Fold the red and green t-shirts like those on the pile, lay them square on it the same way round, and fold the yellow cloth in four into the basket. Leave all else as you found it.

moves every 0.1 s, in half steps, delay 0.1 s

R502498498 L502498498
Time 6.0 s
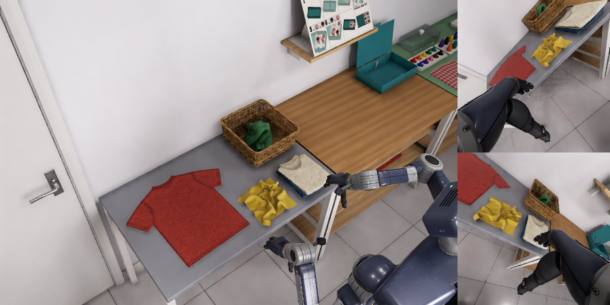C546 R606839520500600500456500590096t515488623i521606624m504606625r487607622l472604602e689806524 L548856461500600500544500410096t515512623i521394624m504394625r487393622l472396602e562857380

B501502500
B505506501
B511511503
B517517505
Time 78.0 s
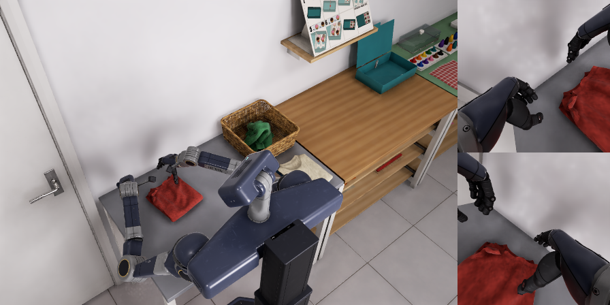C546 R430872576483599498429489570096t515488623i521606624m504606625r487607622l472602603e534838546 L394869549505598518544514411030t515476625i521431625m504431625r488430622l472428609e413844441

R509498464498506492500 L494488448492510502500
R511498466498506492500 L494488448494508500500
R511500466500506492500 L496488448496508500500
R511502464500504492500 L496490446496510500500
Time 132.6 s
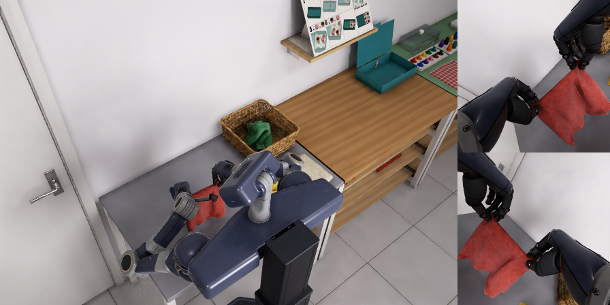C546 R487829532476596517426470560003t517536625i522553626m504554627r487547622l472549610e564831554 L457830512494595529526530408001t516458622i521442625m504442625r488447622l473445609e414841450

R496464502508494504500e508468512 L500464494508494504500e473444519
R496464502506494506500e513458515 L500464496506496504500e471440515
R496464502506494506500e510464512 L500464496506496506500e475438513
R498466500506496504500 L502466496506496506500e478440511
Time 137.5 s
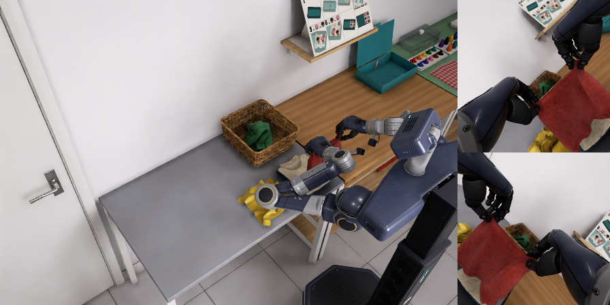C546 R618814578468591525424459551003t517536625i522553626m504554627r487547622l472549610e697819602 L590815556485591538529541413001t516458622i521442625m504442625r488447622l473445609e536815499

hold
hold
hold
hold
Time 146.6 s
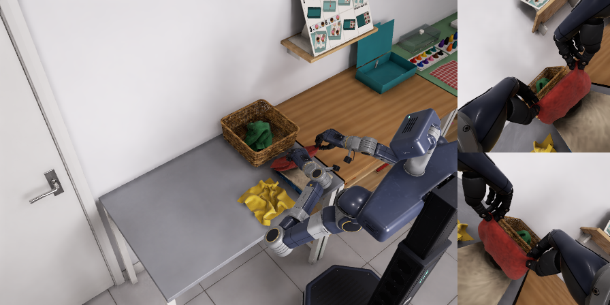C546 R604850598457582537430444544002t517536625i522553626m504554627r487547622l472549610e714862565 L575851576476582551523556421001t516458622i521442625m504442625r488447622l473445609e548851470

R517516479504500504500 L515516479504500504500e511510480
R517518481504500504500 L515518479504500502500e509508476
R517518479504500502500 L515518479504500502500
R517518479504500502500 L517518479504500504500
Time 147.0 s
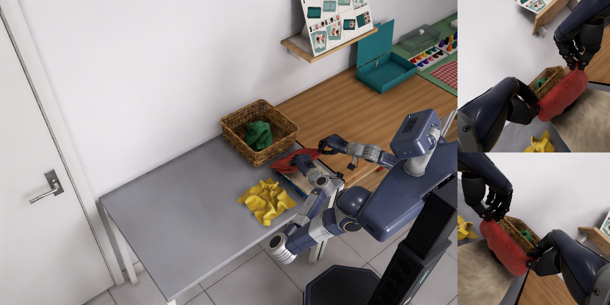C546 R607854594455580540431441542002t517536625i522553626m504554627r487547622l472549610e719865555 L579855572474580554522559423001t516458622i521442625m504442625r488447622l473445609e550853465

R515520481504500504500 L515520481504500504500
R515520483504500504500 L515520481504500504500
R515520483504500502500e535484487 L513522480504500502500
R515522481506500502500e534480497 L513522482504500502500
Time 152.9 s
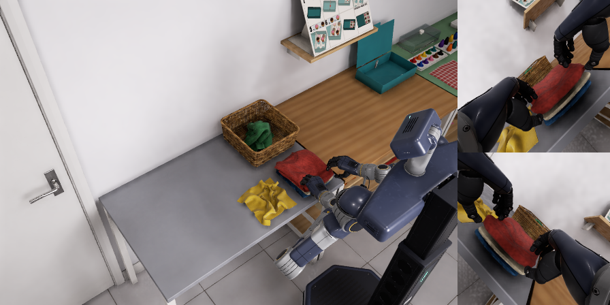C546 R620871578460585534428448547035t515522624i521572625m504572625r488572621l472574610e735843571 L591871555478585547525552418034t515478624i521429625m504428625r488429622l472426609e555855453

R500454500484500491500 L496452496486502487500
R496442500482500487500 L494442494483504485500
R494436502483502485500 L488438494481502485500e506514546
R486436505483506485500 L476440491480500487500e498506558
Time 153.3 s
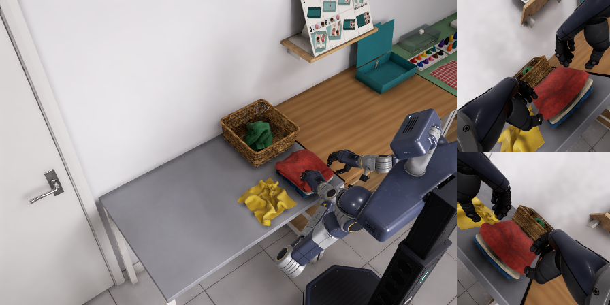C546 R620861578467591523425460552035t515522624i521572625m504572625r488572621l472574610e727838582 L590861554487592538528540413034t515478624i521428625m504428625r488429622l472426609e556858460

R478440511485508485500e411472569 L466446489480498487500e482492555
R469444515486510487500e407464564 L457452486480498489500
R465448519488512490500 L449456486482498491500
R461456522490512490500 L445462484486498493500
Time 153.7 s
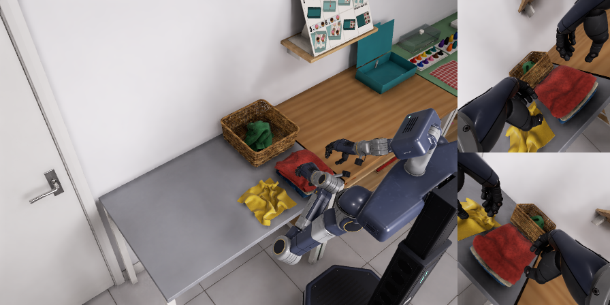C546 R615848581478596514425474561035t515522624i521572625m504572625r488572621l472574610e708831595 L582850552495597524531524408034t515478624i521428625m504428625r488429622l472426609e550853469

R459462524494512490500 L443468484486498495500
R457466526496514492500 L441474484486498497500
R457470526496516492500 L441480486488496500500
R461476524496514494500e445464514 L445486486490496502500
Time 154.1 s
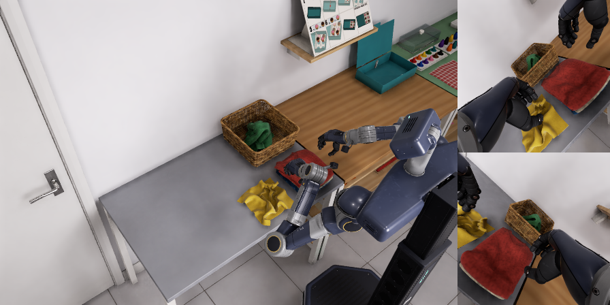C546 R606841586486598511430483569035t515522624i521572625m504572625r488572621l472574610e691823601 L569844548498599513533513407034t515478624i521428625m504428625r488429622l472426609e545847468

R467482523498512496500 L452490488492498502500
R479488517500508498500 L466494491
R488492508500504498500 L480496493498498500500
R496496504
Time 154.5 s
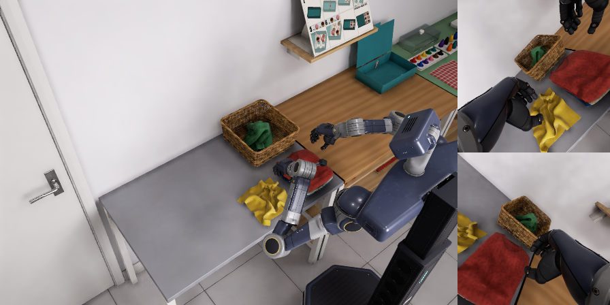C546 R599837591491599510435487575035t515522624i521572625m504572625r488572621l472574610e685819602 L559842546497600508535508407034t515478624i521428625m504428625r488429622l472426609e543845465

R500498500500502500500
hold
hold
hold
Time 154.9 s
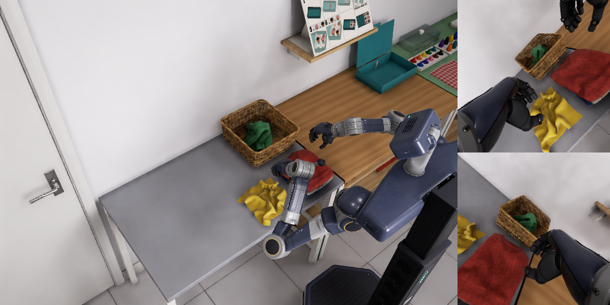C546 R599837591491599510436487575035t515522624i521572625m504572625r488572621l472574610e684819602 L559842546497600508535508407034t515478624i521428625m504428625r488429622l472426609e543845465

B505506500
B513515500
R496502500 B523525501
L488504500 B530533501
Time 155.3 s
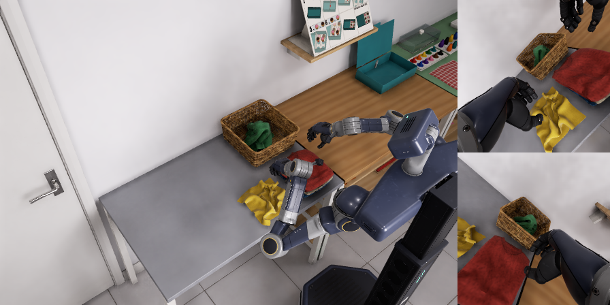C546 R592837592491599510435486575035t515522624i521572625m504572625r488572621l472574610e676819603 L553842546497600508535509407034t515478624i521428625m504428625r488429622l473426609e535845466

B536540501
B540544501
B541545501
B539543501
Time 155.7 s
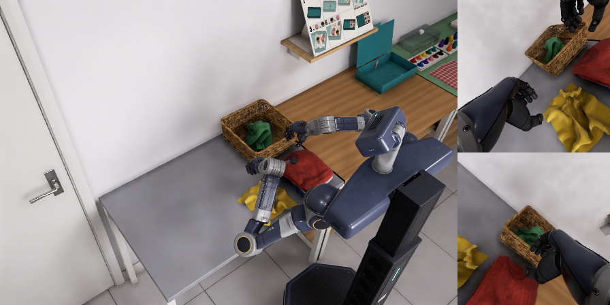C546 R565838595491599510435487575035t515522624i521572625m504572625r488572621l472574610e651819606 L526842549497600508536508407034t515478624i521428625m504428625r488429622l472426609e511845468

B535539501
B529533501
B522525501
B514515500
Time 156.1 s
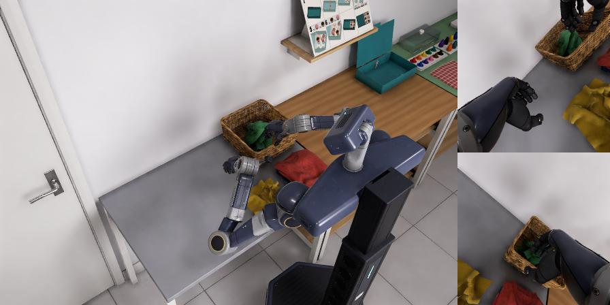C546 R545838596492599510435487575035t515522624i521572625m504572625r488572621l472574610e631819608 L505843551498600508536508407034t515478624i521428625m504428625r488429622l472426609e491845470

hold
hold
hold
hold
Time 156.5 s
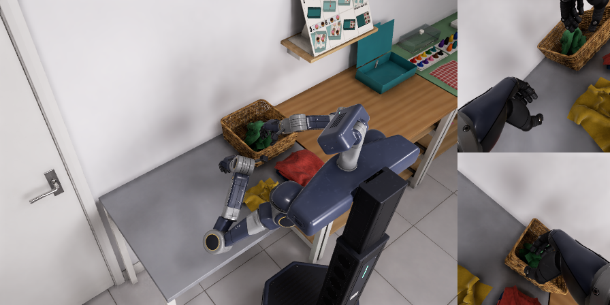C546 R545837597491599510435487575035t515522624i521572625m504572625r488572621l472574610e630819609 L505842551497600508536509407034t515478624i521428625m504428625r488429622l472426609e489845471

L494502500500500500500
hold
hold
hold
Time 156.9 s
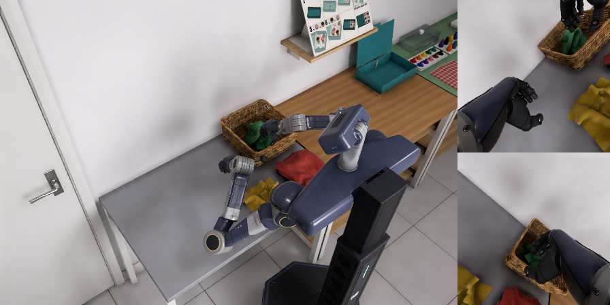C546 R543837597491599510435487575035t515522624i521572625m504572625r488572621l472574610e629819609 L504842551497600508536508407034t515478624i521428625m504428625r488429622l472426609e489845470

R504498504500496500500 L504498498
R500498510500492500500
R495500520498486500500
R493500530498480498500
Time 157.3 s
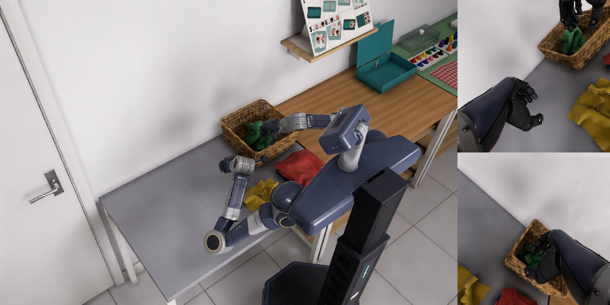C546 R543837599491599509430487571035t515522624i521572625m504572625r488572621l472574610e632819609 L504842551497600508536509407034t515478624i521428625m504428625r488429622l472426609e489845470

R495502538498474498500
R492502540498470498500
R492504542498468498500
R492504540498468498500
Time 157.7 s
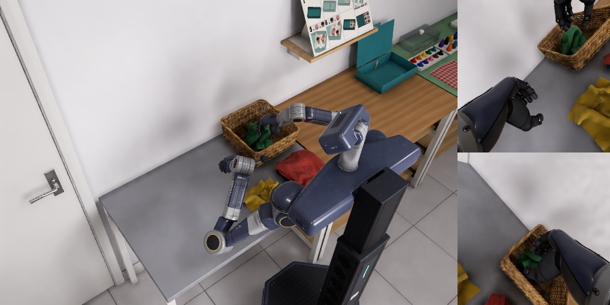C546 R541838608492600505416491554035t515522624i521572625m504572625r488572621l472574610e638821608 L504842551497600508536509407034t515478624i521428625m504428625r488429622l472426609e489845470

R492506540498470498500e514502499
R493508538500470498500e510498500
R493510536500468498500
R493512534498468498500
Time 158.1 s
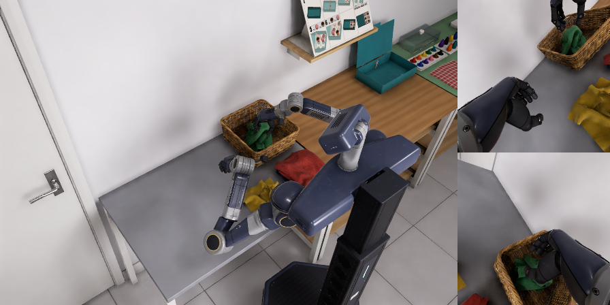C546 R539840616494600503406493533035t515522624i521572625m504572625r488572621l472574610e640821608 L504842551497600508536509407034t515478624i521428625m504428625r488429622l472426609e489845470

R493514532498468498500
R495516528500468498500
R497518524500468498500
R497520520500470498500
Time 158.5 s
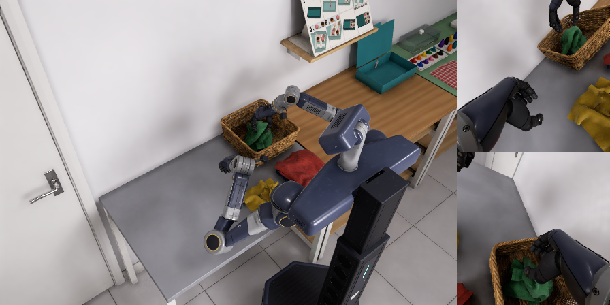C546 R538844623495600500401495509035t515522624i521572625m504572625r488572621l472574610e637822608 L504842551497600508536509407034t515478624i521428625m504428625r488429622l472426609e489845471

R497530514500470498500
R498540510502470498500e482508497
R500550508502472496500e484510495
R502558506500476496500e484518493
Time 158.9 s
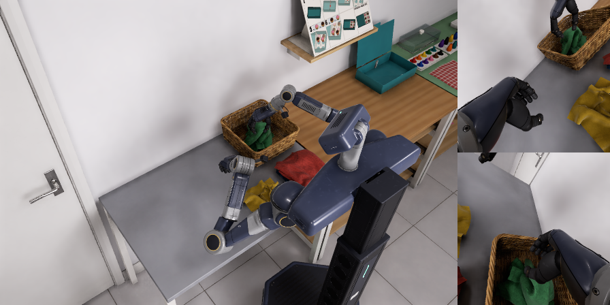C546 R537853626498600500401498487035t515522624i521572625m504572625r488572621l472574610e633824607 L504842551497600508536509407034t515478624i521428625m504428625r488429622l472426609e489845470

R500562504500480498500e484522491
R500560502502484498500
R502556502502486498500
R502548500500488500500
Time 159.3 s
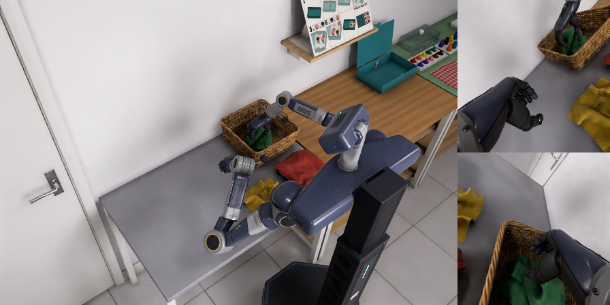C546 R537866627500600500403500474035t515522624i521572625m504572625r488572621l472574610e630829605 L504842551497600508536509407034t515478624i521428625m504428625r488429622l472426609e489845470

R500532498500492500500
R500518498
R502508498502498500500
hold
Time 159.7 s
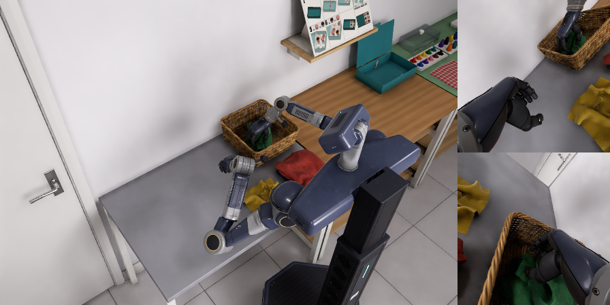C546 R537871627500600500405500470035t515522624i521572625m504572625r488572621l472574610e629831604 L504842551497600508536509407034t515478624i521428625m504428625r488429622l472426609e489845470

hold
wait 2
R500502500
R500506500
R502508498
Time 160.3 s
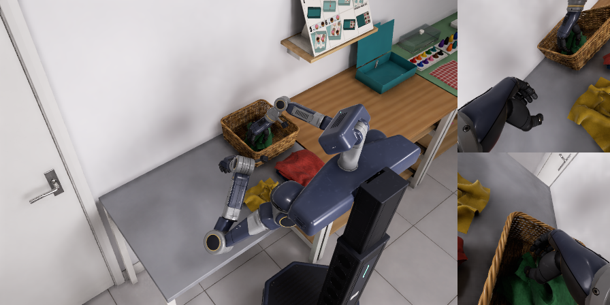C546 R537872627500600500405500470035t515522624i521572625m504572625r488572621l472574610e629832604 L504842551497600508536509407034t515478624i521428625m504428625r488429622l472426609e489845470

R502510498
R502510500
R502510500
R502510500
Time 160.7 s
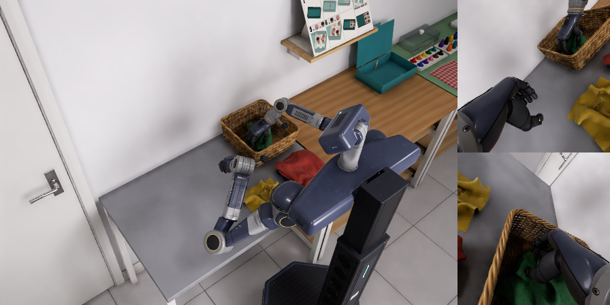C546 R537874627500600500405500470035t515522624i521572625m504572625r488572621l472574610e629833604 L504842551497600508536509407034t515478624i521428625m504428625r488429622l472426609e489845470

R500510498
R500510498
R502510500
R502510500
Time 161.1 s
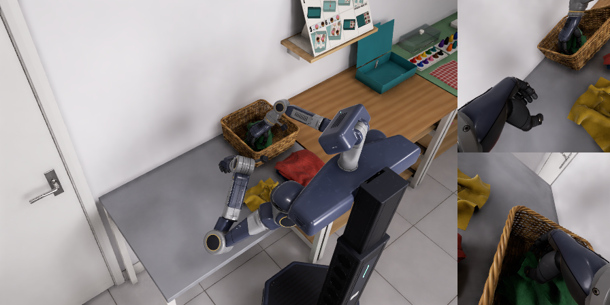C546 R537877627500600500405500470035t515522624i521572625m504572625r488572621l472574610e629834603 L504842551497600508536509407034t515478624i521428625m504428625r488429622l472426609e489845470

R500510500500500500500
R500510498
R502510498
R502510500
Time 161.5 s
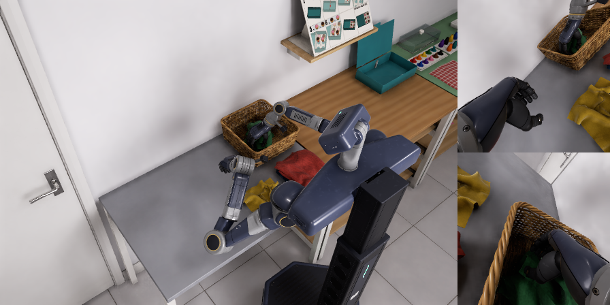C546 R536879627500600500405500470035t515522624i521572625m504572625r488572621l472574610e628835602 L504842551497600508536509407034t515478624i521428625m504428625r488429622l472426609e489845470

R502510500
R502510500e496498502
R502510500e496498502
R502508500500500500500e496500500
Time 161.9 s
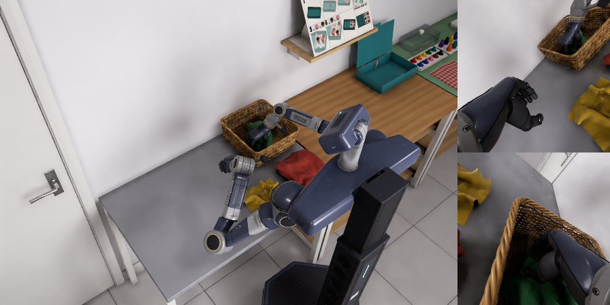C546 R537882628500600500405500470035t515522624i521572625m504572625r488572621l472574610e628835602 L504842551497600508536508407034t515478624i521428625m504428625r488429622l472426609e489845470

R500510498
R500510500
R502510500
R502508498
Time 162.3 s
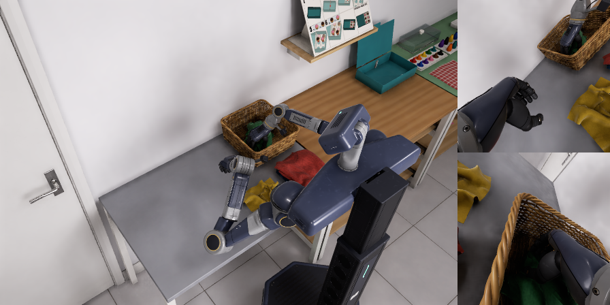C546 R536884628500600500405500470035t515522624i521572625m504572625r488572621l472574610e628836602 L504842551497600508536509407034t515478624i521428625m504428625r488429622l472426609e489845470

R500506498
hold
hold
hold
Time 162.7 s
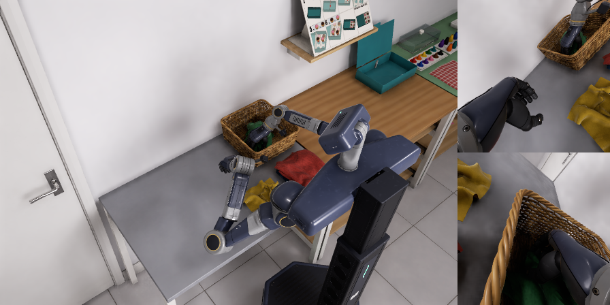C546 R536886628500600500405500470035t515522624i521572625m504572625r488572621l472574610e627836602 L504842551497600508536509407034t515478624i521428625m504428625r488429622l472426609e489845470

Rt500505500i500495500m500495500r500496500l500496500
hold
Rt500505500i500495500m500495500r500496500l500496499
Rt500504500i500495500m500495500r500496500l501494499
Rt500503500i500495500m500495500r500496500
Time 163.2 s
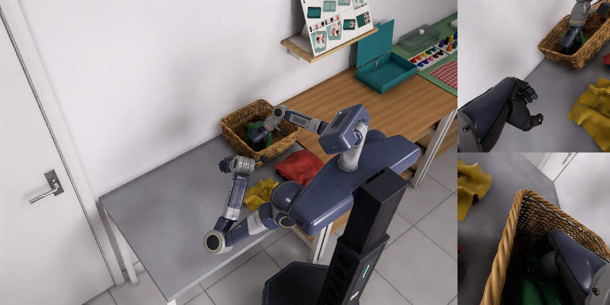C546 R536886628500600500405500470022t515528624i521565625m504565625r488567621l472568609e627836602 L504842551497600508536509407034t515478624i521428625m504428625r488429622l472426609e489845470

Rt500503500i500495500m500495500r500496500l500495500
Rt500504500i500495500m500495500r500496500l500496500
Ri500495500m500495500r500496500l500496500
Rt500504500i500494500m500495500r500496500l500496500
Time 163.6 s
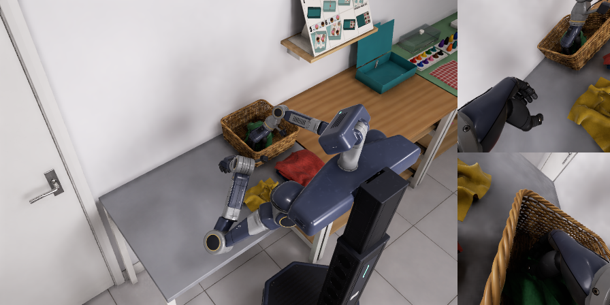C546 R536886628500600500405500470012t515532624i521559626m504559625r488561621l473562609e627836602 L504842551497600508536509407034t515478624i521428625m504428625r488429622l472426609e489845470

Rt500504500i500494500m500495500r500496500l500496500
Rt500504500i500494500m500495500r500496500l500496500
Rt500504500i500494499m500494499r500495500l500496500
Rt500504500i500494499m500494500r500495500l500496500
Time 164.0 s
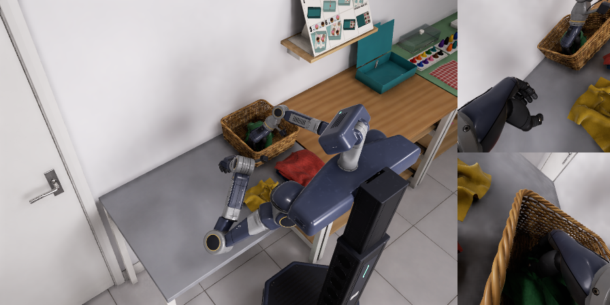C546 R536886628500600500405500470001t515536624i521552626m504552625r488556621l472557609e627836602 L504842551497600508536509407034t515478624i521428625m504428625r488429622l472426609e489845470

Rt500505500i500495499m500495500r500495500l500496500
Rt500507500m500496500r500495500l500495500
Rt500504499i500497499m500498499r500494500l500494500
Rt501515495i499491497m500495497
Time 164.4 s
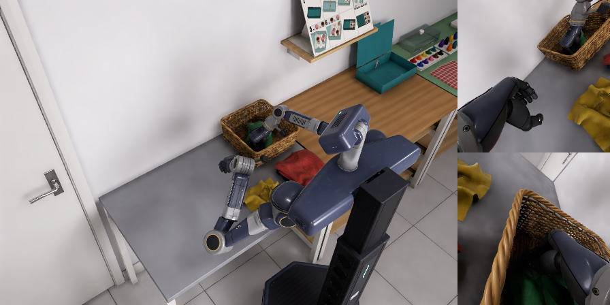C546 R536886628500600500405500470000t515536626i522551626m504549626r488549622l472551609e627836602 L504842551497600508536509407034t515478624i521428625m504428625r488429622l472426609e489845470

Rt502525490i498486494m501492496
Rt504533485i497482492m501490495
hold
hold
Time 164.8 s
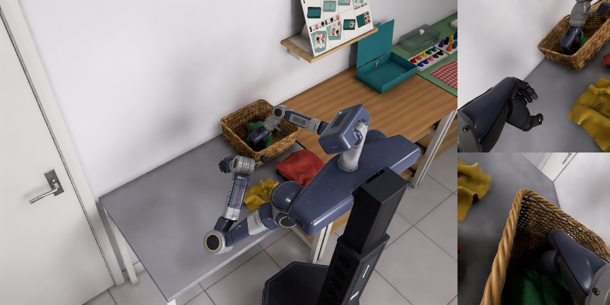C546 R536886628500600500405500470000t514538625i522549625m502547625r488547622l472549609e627836602 L504842551497600508536509407034t515478624i521428625m504428625r488429622l472426609e489845470

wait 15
R502492500
R502482500
R502468500
R502456500
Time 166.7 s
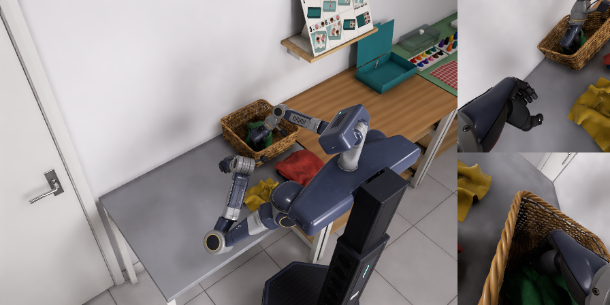C546 R536883628500600500405500470000t514538625i522549625m502547625r488547622l472549609e628835602 L504842551497600508536508407034t515478624i521428625m504428625r488429622l472426609e489845470

R502444502
R504438504
R504434504e499464516
R504436504500502500500
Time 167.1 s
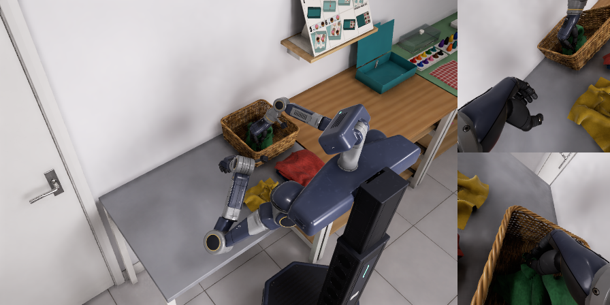C546 R537871629500600500405500470000t514538625i522549625m502547625r488547622l472549609e628829605 L504842551497600508536508407034t515478624i521428625m504428625r488429622l472426609e489845470

R506436506500504502500
R506436508498508504500
R506436510498510506500
R506436510500514508500
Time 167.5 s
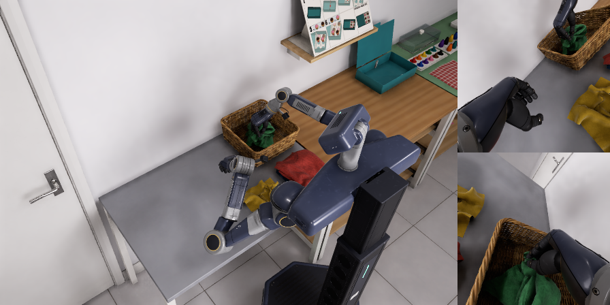C546 R537857631498600499403498474000t514538625i522549625m502547625r488547622l472549609e629824607 L504842551497600508536508407034t515478624i521428625m504428625r488429622l472426609e489845470

R508436512500518510500e520480507
R510438512498518510500e520480507
R510438510498518512500e518486505
R508438510498520512500e518484505
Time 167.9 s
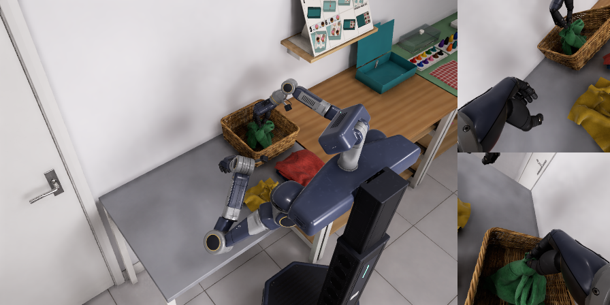C546 R538844634491600499401491486000t514538625i522549625m502547625r488547622l472549609e634820608 L504842551497600508536509407034t515478624i521428625m504428625r488429622l472426609e489845470

R508436510500520512500
R508436506500518512500
R508436506499518514500
R508436506499520514500
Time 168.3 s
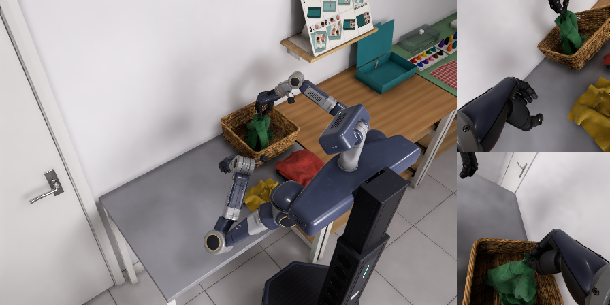C546 R539830636481598500402481501000t514538625i522549625m502547625r488547622l472549609e638817609 L504842551497600508536508407034t515478624i521428625m504428625r488429622l472426609e489845470

R508438506501522516500
R508438502503520516500
R506442502503520516500e520488501
R506452500503518514500e518488501
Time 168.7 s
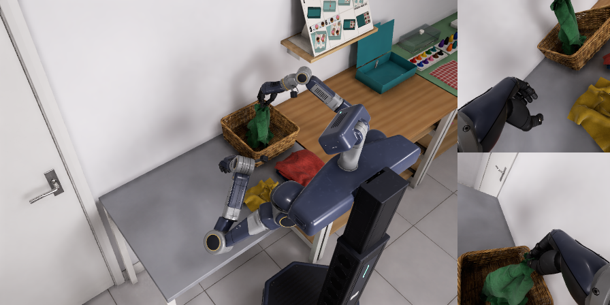C546 R540815638469595506407468518000t514539625i522549625m502547625r488547622l472549609e643815609 L504842551497600508536508407034t515478624i521428625m504428625r488429622l472426609e489845470

R506466500502512510500
R502478500502506508500
hold
R502496498500502500500
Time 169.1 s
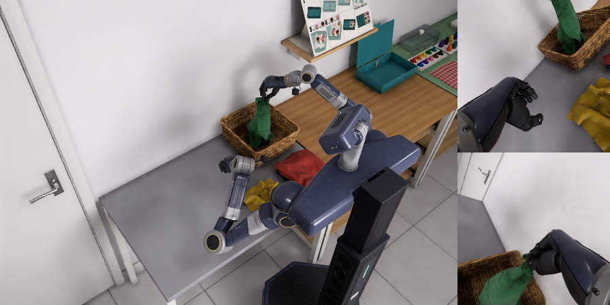C546 R541810638464593509410463523000t514539625i522549625m502547625r488547622l472549609e644815609 L505842551497600508536509407034t515478624i521428625m504428625r488429622l472426609e489845470

hold
Rt505531486
hold
hold
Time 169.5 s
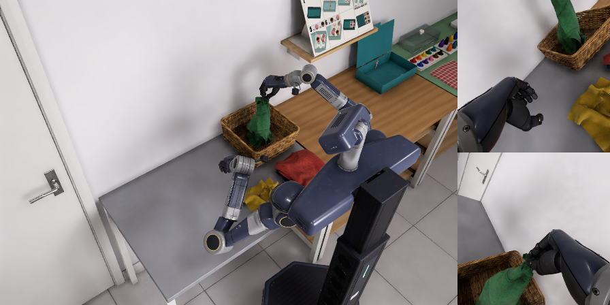C546 R541810638464593509410463523000t514539625i522549625m502547626r488547622l472549609e645814609 L504842551497600508536508407034t515478624i521428625m504428625r488429622l472426609e489845470

hold
hold
hold
hold
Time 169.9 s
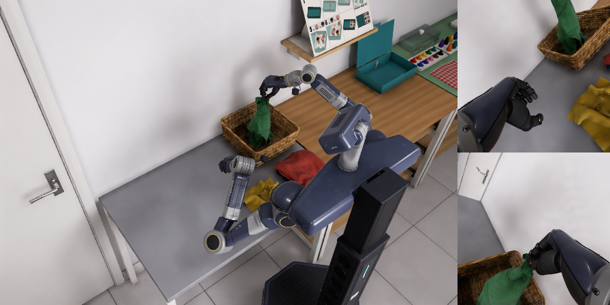C546 R541810638464593509410463523000t514539625i522549625m502547626r488547622l472549609e645814609 L504842551497600508536508407034t515478624i521428625m504428625r488429622l472426609e489845470

hold
hold
hold
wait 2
R500494498 L500494498
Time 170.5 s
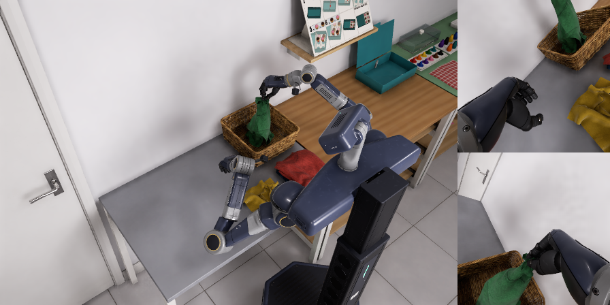C546 R541810638464593509410463523000t514539625i522549625m502547626r488547622l472549609e645814609 L504842551497600508536508407034t515478624i521428625m504428625r488429622l472426609e489845470

R500486498e498488500 L500486498e500486502
R502476498e500478500 L502478498e502478500
R502468496e500470500 L502470498e502470500
R502462496e498464500 L502462498e500462502
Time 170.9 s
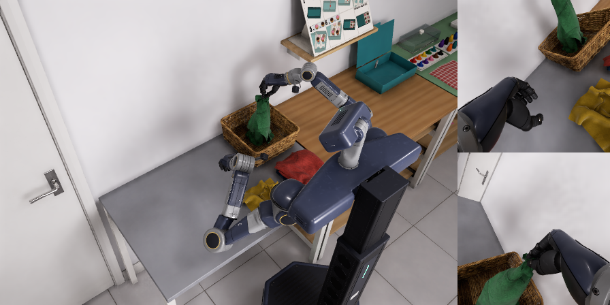C546 R541805638464593509410463523000t514539625i522549625m502547626r488547622l472549609e645810609 L504838551497600508536508407034t515478624i521428625m504428625r488429622l472426609e489841471

R502454498e498456500 L502452498e496454504
R502446498e496452502 L502446498e494450508
R500452498e496456502 L500452498e498456504
R500456498e496458500 L500456498e500458502
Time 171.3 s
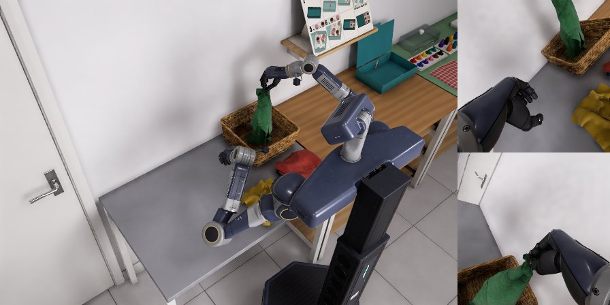C546 R541794638464593509410463523000t514539625i522549625m502547626r488547622l472549609e644800609 L504826551497600508536508407034t515478624i521428625m504428625r488429622l472426609e488830472

R502458498e498460500 L502458498e500458500
R502456498e498458500 L502458498e500458500
R502456498e498458500 L502458498e500458502
R502458498e498460500 L502460498e500460500
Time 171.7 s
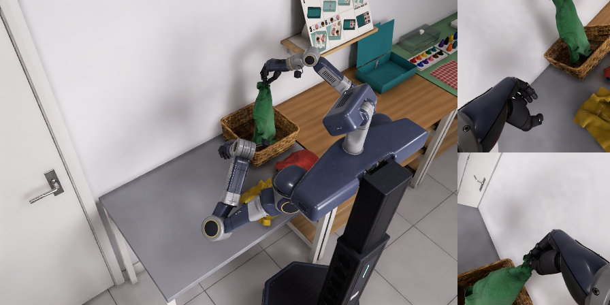C546 R541785638464593509410463523000t514539625i522549625m502547626r488547622l472549609e644791609 L504818551497600508536508407034t515478624i521428625m504428625r488429622l472426609e488821471

R502462496e500462500 L502462498e502462500
R500460496e498460500 L500458498e500460502
R500458498e498460500 L500458498e500460502
R502458498e498462500 L502460498e500460500
